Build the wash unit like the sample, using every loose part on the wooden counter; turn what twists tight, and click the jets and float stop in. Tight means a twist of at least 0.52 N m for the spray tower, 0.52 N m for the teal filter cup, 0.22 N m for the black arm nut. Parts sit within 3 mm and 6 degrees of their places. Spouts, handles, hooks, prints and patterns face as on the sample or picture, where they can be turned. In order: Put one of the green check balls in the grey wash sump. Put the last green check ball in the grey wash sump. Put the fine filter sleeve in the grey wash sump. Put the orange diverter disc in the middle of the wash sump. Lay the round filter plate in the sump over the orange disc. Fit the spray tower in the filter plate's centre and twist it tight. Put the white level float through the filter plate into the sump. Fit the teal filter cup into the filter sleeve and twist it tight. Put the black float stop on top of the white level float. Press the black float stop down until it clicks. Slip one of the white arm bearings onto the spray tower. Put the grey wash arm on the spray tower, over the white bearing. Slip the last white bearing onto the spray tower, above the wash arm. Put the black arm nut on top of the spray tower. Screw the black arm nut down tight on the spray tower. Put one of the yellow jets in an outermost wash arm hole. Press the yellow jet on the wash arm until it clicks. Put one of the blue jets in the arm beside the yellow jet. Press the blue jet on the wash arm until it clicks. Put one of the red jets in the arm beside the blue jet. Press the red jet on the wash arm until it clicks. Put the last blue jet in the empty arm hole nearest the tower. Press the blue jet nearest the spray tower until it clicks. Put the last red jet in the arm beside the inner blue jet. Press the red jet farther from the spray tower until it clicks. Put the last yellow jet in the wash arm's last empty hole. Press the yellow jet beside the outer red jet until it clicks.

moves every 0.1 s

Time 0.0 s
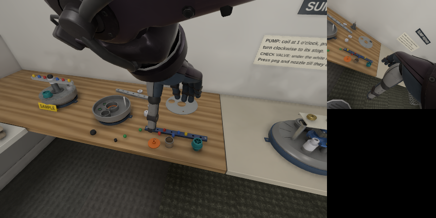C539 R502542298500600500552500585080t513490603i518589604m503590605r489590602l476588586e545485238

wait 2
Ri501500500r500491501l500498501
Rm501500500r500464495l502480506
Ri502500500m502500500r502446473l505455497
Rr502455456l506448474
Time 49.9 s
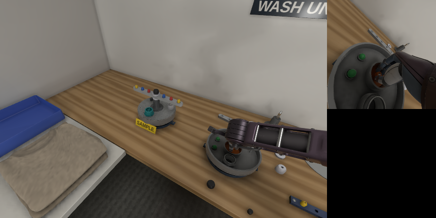C539 R568621335504600498566499575006t512527604i520546605m504546605r492536547l482535543e587549267

Rt501515495m500493496
hold
hold
Rt501512496i498495498m500495497
Rt500504499i499498499m500498499
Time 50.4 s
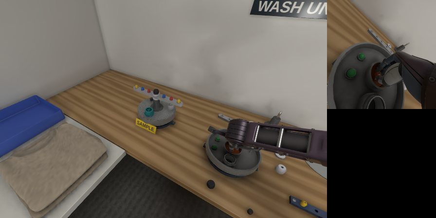C539 R569621335504600498566499575006t512527604i520546605m505546604r492536547l482535543e587549267

Rt500499500i500501500m500501500
Rt500497500i501503500m500503500
Rt500496500i501505500m500506500
Rt500494500i500510500m500511501r500498502l500500501
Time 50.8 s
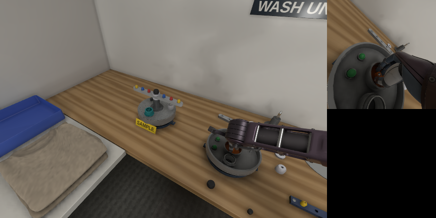C539 R569621335504600498566499575010t512524604i520548605m505547604r492536547l482535543e587549267

Rt500496500m500514501r500497503l500498505
Rt500499500m501515502r500498505
Ri500504501m501515502l500499502
Ri500504501m501516503l501500501
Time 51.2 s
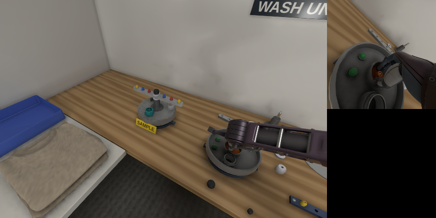C539 R568621335504600498566498575018t512522604i520555604m505551602r492534552l481533547e587549268

Rt500499501m501516504r500500502l501500501
Ri500503501m501517504l501499502
Rt500498501i500503501m501518504r500500502l500500501
Ri500503501m501518504r500500502l500500502
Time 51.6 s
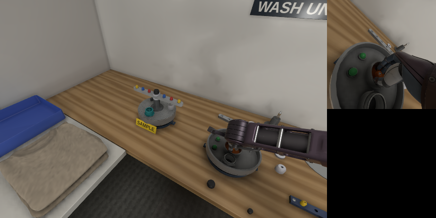C539 R568621335504600498566498575019t513523605i520557606m505553603r492534554l482533549e587549268

Rt500497500m501519503
R502494503m501519503
R502484503t500496500m501520503r500500501
R503475503i500500499
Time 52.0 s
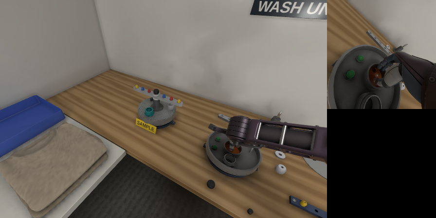C539 R568618335505600499566498575027t512521604i520559606m506563606r492534555l482533550e587547267

R501471501t501500500i500498499
R499472500t500501500m500496500
R498477499m499487499
R498486499m499486498
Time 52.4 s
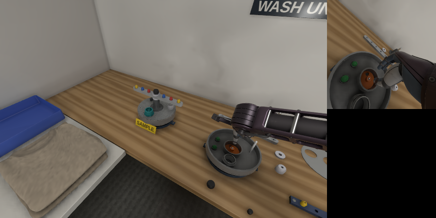C539 R569608335504600498566498575029t513521604i520557605m506567607r492534556l482533550e588541265

Rm499490498
hold
Rm500498500
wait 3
B501498501
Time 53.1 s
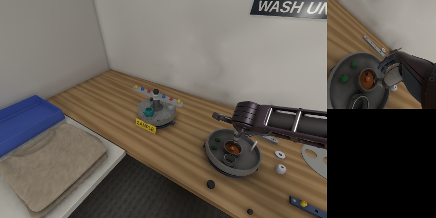C539 R569606335504600498566499575023t513521605i520557605m505557605r492534556l482533550e588540265

B505492505
R499499500 B512482512
B519471520
B526461526
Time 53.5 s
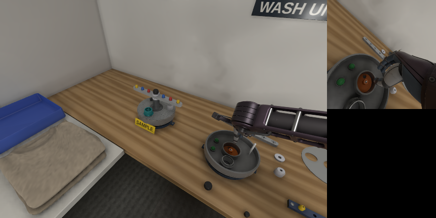C539 R569606335505600498566498575023t513521605i520557605m505557605r492534556l482533550e591540266

B531454530
B535448534
B537445537
B538445537
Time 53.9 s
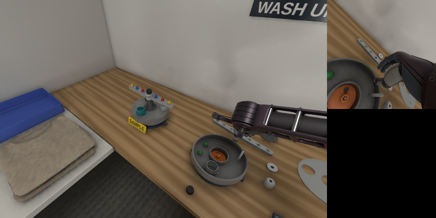C539 R569606335504600498566499575023t513521605i520557605m505557605r492534556l482533550e588540265

B536447535
B533451533
B529457530
B523466523
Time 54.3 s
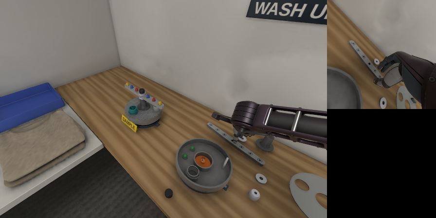C539 R568606335504600498566499575023t513521605i520557605m505557605r492534556l482533550e589540266

B517475517
B510486510
hold
hold
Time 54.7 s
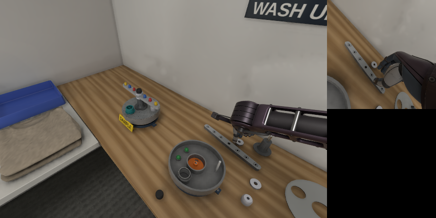C539 R568606335504600498566499575023t513521605i520557605m505557605r492534556l482533550e586540265

hold
hold
hold
hold
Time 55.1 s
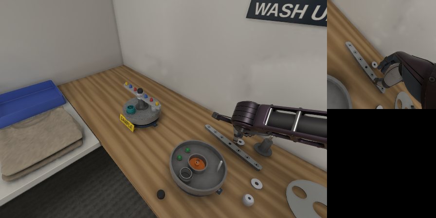C539 R569606335504600498566499575023t513521605i520557605m505557605r492534556l482533550e588540265

hold
hold
R511500491500501500500
R525502483500503500500
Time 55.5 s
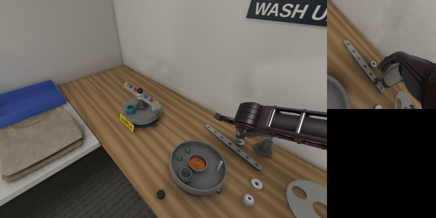C539 R572607333504600498567499574023t513521605i520557605m505557605r492534556l482533550e589540263

R537504474501504501500
R543505470501504501500
R546505468500505500500
R547506468500505500500
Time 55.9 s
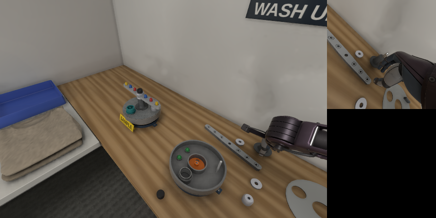C539 R587609323503600499571499571023t513521605i520557605m505557605r492534556l482533550e600541251

R545506469500505500500
R545507469500505500500
R546506469500505501500e517504462
R546506468500505501500e515504460
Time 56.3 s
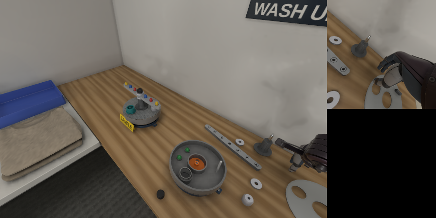C539 R608612309502600499576499565023t513521605i520557605m505557605r492534556l482533550e608543235

R546506469501505500500e512504462
R546507469501505500500e511512462
R546507469500505500500e509515464
R546508468500505500500e507515465
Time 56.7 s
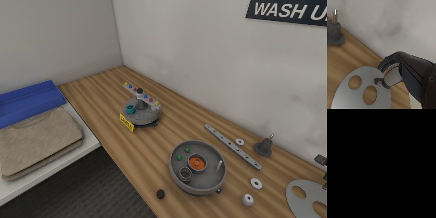C539 R627615296501600499580500559023t513521605i520557605m505557605r492534556l482533550e613547220

R544511470500505500500
R540515473500505501500
R527520482
R513521491500502500500
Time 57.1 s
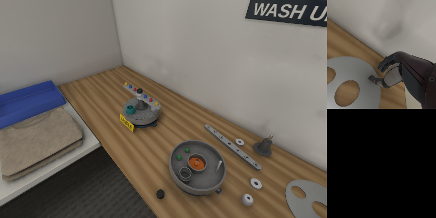C539 R641622287499600500584501555023t513521605i520557605m505557605r492534556l482533550e614552211

R502514497
hold
hold
hold
hold
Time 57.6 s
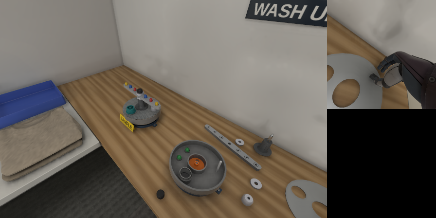C539 R642625286500600500584500554023t513521605i520557605m505557605r492534556l482533550e614553211

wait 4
R499499501
hold
hold
hold
R498507499
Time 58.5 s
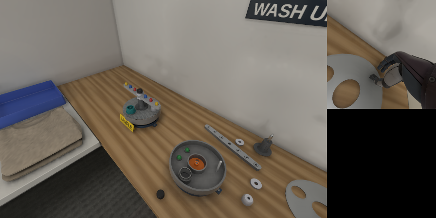C539 R642625287500600500584500554023t513521605i520557605m505557605r492534556l482533550e614553212

R498515499500501500500
R499519499
R499516500t500505500i500496500m500495500
R499510500
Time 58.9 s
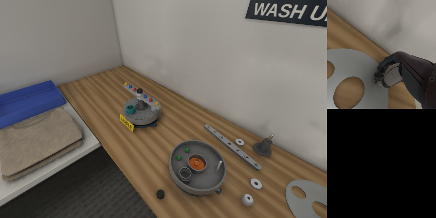C539 R642632286500600500584501554019t513523605i520556605m505555605r492534556l482533550e614556213

Rt500505500i500496500m500495500
Rt500505500i500495500m500495500
Rt500505500m500495500
Ri500495500m500495500
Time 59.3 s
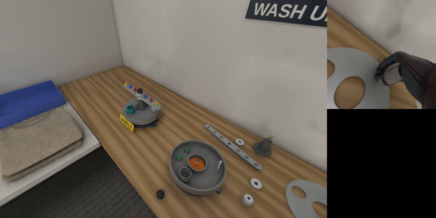C539 R642632286500600500584500554009t513528605i520550605m505549606r492534556l482533550e614557214

Rt500499500i500495500
Ri500495500m500500499
Rt500503499i500499500m500498499
Rt501512497i499498499m500496498r500500499l500500499
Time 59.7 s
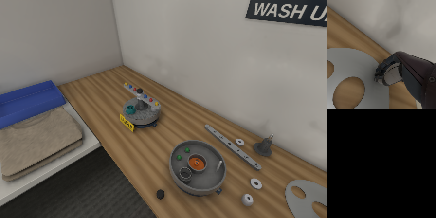C539 R642632286500600500584500554009t513526605i520547606m505548605r492534556l482533550e614557214

Rt502520494i499495498m499492497r500500497l501500498
Rt502522491i498492496m499490495
R499493500t502520492i498491496m499489495l501500498
R499481499t502520492r500500498l501500498
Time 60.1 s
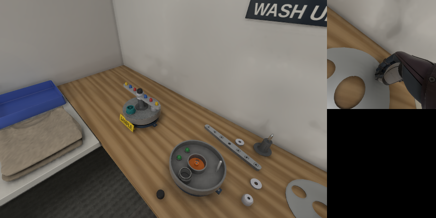C539 R642630286500600500584500554005t513530604i519548605m505548605r492534553l483533548e614556213

R497469500500498499500r500500498
R494463502500494500500r500500498l500500498e499482489
R487461507499488500500
R476461512498484500500m500491496r500500498l500500498
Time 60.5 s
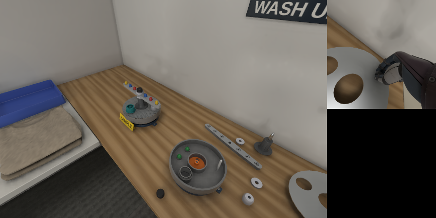C539 R638615288501600499578500563005t513529605i519548605m505546605r492533551l482533546e614549210

R465465518498482500500
R458473522498482501500
R454479524498482501500t500521492r500501498l500501499
R453482524498482501500
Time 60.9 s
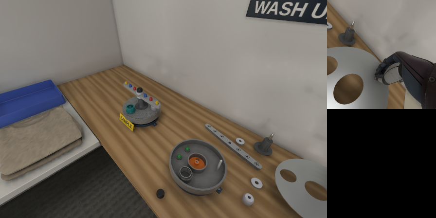C539 R622604297501600496559502581005t513529605i519548605m505546605r492534549l482533544e613544213

R458486521498485501500
R467490517499488501500
R478494511499492501500r499501499l500501499
hold
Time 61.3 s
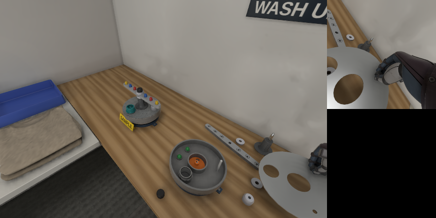C539 R610601303501600494546505588005t513529605i519548605m505546605r492535548l482534544e612541219

R497498501500499501500
Re500496500
hold
hold
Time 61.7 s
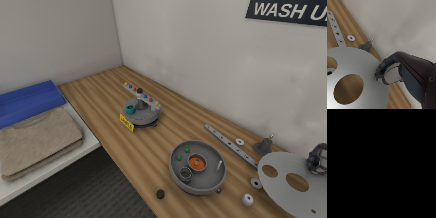C539 R610602303500600495546505589005t513529605i519548605m505546605r491535547l482535543e612541220

hold
hold
B500500501
B499497510
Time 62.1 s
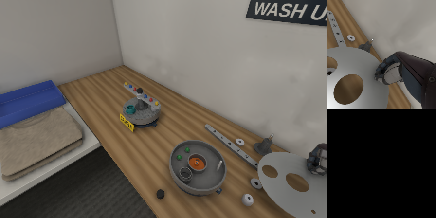C539 R610602303500600495546505589005t513529605i519547605m505546605r491535547l482535543e612541219

B497492527
B494486546
Rt499521491i499492497r500501499 B493482559
B493480563
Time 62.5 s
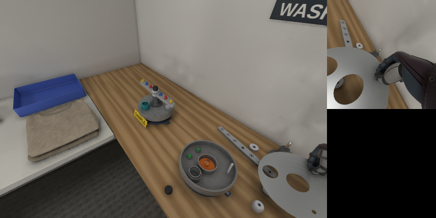C539 R610602303500600495546505589005t513529605i519547605m505546605r491535547l482535543e612541219

B493481559
B494485549
B496490533
B499496515
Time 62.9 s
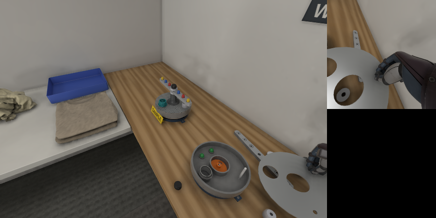C539 R610602303500600495546505589005t513529605i520547605m505546605r491536547l482535543e611541220

R498499500
hold
hold
hold
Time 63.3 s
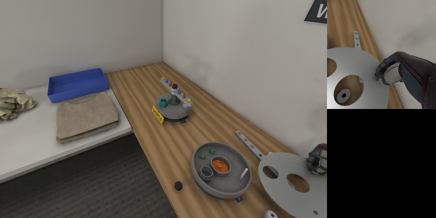C539 R610602303500600495546505589005t513529605i520547605m505546605r491536547l482535543e612541219

R490493499499495500500
R481488500499490501500
R473484500499486501500
R472484500498486501500
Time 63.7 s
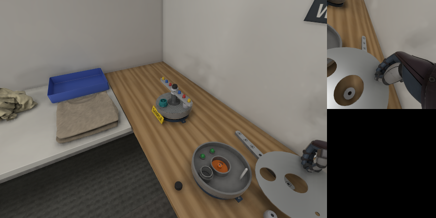C539 R604598303500600494536506593005t513529605i520547605m505546605r491536547l482535543e611539219

R474486500498487501500
R480490500499489501500
R488495500499493501500
hold
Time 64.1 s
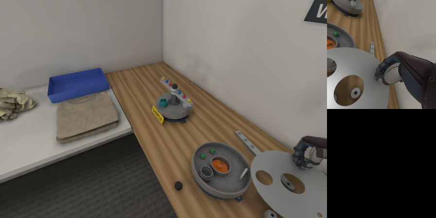C539 R596594303500600492521508598005t513529605i520547605m505546605r491536547l482535543e611537220

hold
hold
hold
B502500505
B507500518
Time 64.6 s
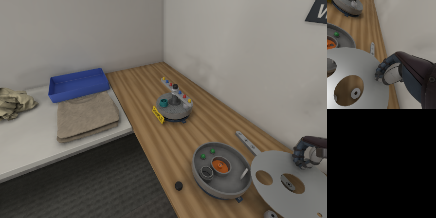C539 R596594303500600492521508598005t513529605i520547605m505546605r491536547l482535543e611537220

B514501536
B521502552
B525502561
R499500502 B525502563
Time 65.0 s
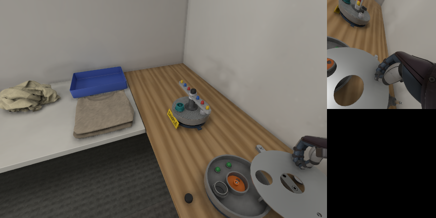C539 R596594303500600492521508598005t513529605i520547605m505546605r491536547l482535543e610537216

B522502557
B517501543
B510500525
hold
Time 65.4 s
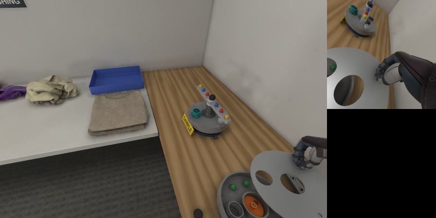C539 R596594302500600491521509597005t513529605i520547605m505546605r491536547l482535543e611537218

hold
hold
hold
Ri499493498
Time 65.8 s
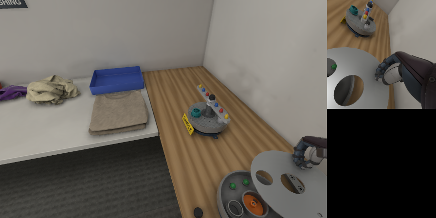C539 R596594303500600492521508597005t513529605i520547605m505546605r491536547l482535543e611537220

hold
hold
hold
R487498499499494501500
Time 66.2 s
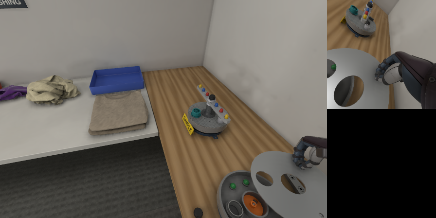C539 R596594303500600492521508597005t513529605i520547605m506546605r491536547l482535543e611537220

R475498499499488501500
R466498500498485501500
R464499500498484502500
R464501500498483502500
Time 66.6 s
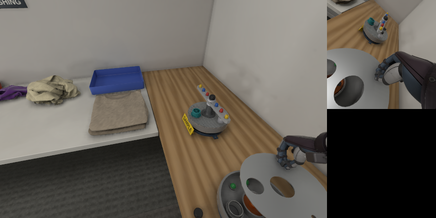C539 R583594303500599489499511599005t513529605i520547605m506546605r491536547l482535543e610537223

R465503499498482503500
R469506499498483503500
R474510499498484503500
R483515500499488502500e499505509
